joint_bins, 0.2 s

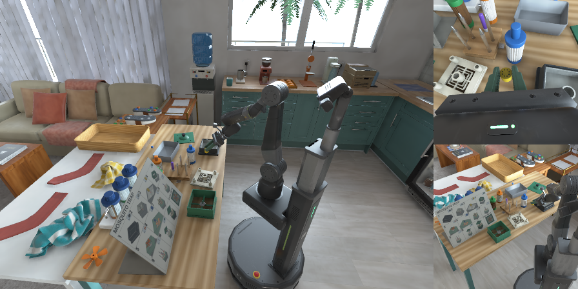R joints -9 15 106 63 42 87, 464 169 121, 39 66 -64, 86 -51 -1, 23. Torso joints 384. Base. Camera -425 845 876, 64 -55 -55, -65 -76 0

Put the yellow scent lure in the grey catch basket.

145 136 119 127 125 133 40 128 128 128 128
